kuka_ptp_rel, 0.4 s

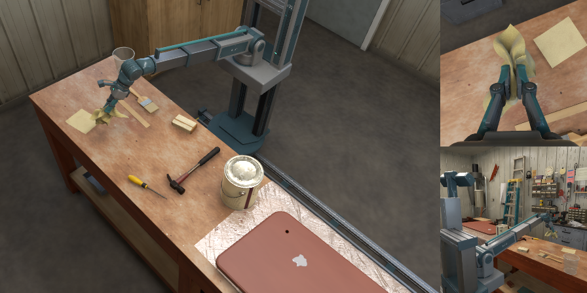R joints 2 104 176 176 -10 -70 -162, 962 -73 1084, 54 -19 -82, -34 -94 0, 7. Torso joints 591. Base. Camera 1579 1056 2383, -50 -38 -78, -69 72 9

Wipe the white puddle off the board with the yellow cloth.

PTP_REL {A1 0.08, A2 -0.07, A3 0.4, A4 0.4, A5 0.09, A6 0.03, A7 -0.06}
GRIP(5.5)
SET_base({forward -0.2, left 118.6, turn_left 0.10})
